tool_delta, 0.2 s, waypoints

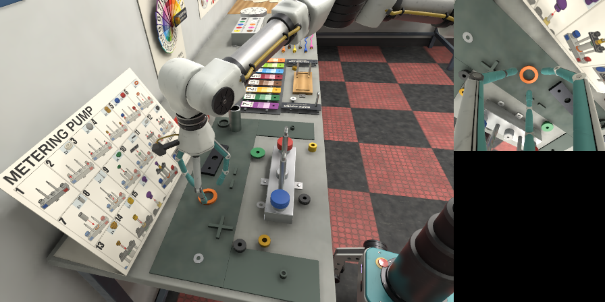R -92 513 442, 0 100 0, 2 0 100, 61, tips 0 -37 200, 32 18 199, -32 18 199. Base. Camera 550, -5 66 75, 100 7 0

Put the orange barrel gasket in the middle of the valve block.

R499500515500500500501t500500500i500500500m500500500 B500500500
